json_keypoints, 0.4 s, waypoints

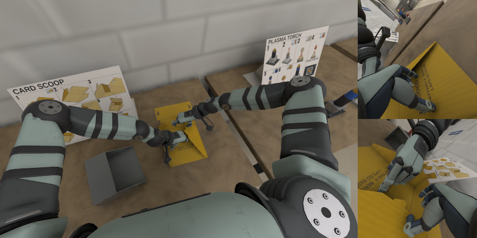R 462 -108 28, 4 20 -98, 18 96 21, 32, tips 13 9 91, 13 70 91, 5 36 63, -8 34 55. L 374 -79 13, 1 -1 -100, -32 95 -1, 49, tips 12 4 104, 12 -79 106, 5 -37 61, -9 -34 54. Base. Head -13 58. Camera 119 -17 666, 52 -12 -85, -23 -97 0
{"right": {"points": [456.8, -131.8, 145.2, 457.4, -132.7, 22.4, 466.8, -82.6, 33.1], "thumb": [12.5, 8.5, 90.9], "index": [12.6, 69.9, 91.4], "middle": [5.3, 36.4, 62.7], "ring": [-8.4, 34.1, 55.5]}, "left": {"points": [372.7, -77.4, 132.7, 362.3, -46.2, 12.2, 384.7, -111.4, 13.2], "thumb": [12.2, 3.8, 104.3], "index": [12.1, -78.8, 106.1], "middle": [5.5, -36.8, 60.8], "ring": [-8.6, -34.2, 54.2]}, "base": [0.0, 0.0, 0.000], "head": [-0.230, 1.010]}

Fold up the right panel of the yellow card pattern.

{"right": {"points": [458.5, -164.3, 168.8, 458.8, -165.8, 46.1, 468.1, -116.5, 56.2], "thumb": [12.5, 8.6, 89.9], "index": [12.4, 69.9, 91.3], "middle": [5.3, 36.4, 63.0], "ring": [-8.4, 34.1, 55.6]}, "left": {"points": [372.6, -76.1, 122.6, 361.3, -43.2, 2.6, 384.0, -109.6, 2.7], "thumb": [12.8, 3.6, 104.4], "index": [13.1, -82.0, 105.6], "middle": [5.5, -36.9, 61.0], "ring": [-8.6, -34.2, 53.6]}, "base": [0.2, 0.1, 0.000]}
